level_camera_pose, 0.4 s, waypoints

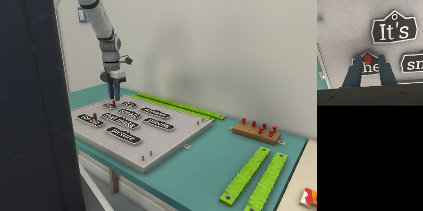R -189 321 928, 1 100 0, 77 0 -64, 26. Base. Camera 1183, 0 36 93, 100 0 0
R453580482501600500577500436026 B500500500

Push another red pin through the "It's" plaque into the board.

R487577465500600500577500436026
